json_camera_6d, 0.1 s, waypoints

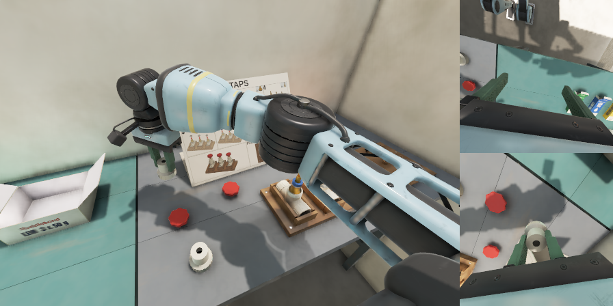R -180 31 508, 0 78 62, -92 -25 31, 35. L -320 189 166, 0 78 62, -93 23 -29, 110. Base. Camera 1247, 0 -78 -62
{"right": {"position": [-0.180, 0.031, 0.508], "rotation": [-0.402, 0.571, -0.716, -0.916, -0.255, 0.311], "gripper": 0.035}, "left": {"position": [-0.320, 0.189, 0.166], "rotation": [0.375, 0.576, -0.726, -0.927, 0.233, -0.294], "gripper": 0.110}, "base": [0.000, 0.000, 0.000]}

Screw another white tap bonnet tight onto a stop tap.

{"right": {"position": [-0.156, -0.013, 0.472], "rotation": [-0.411, 0.569, -0.712, -0.912, -0.260, 0.318], "gripper": 0.000}, "left": {"position": [-0.320, 0.189, 0.166], "rotation": [0.375, 0.576, -0.726, -0.927, 0.233, -0.294], "gripper": 0.110}, "base": [-0.001, 0.000, 0.000]}
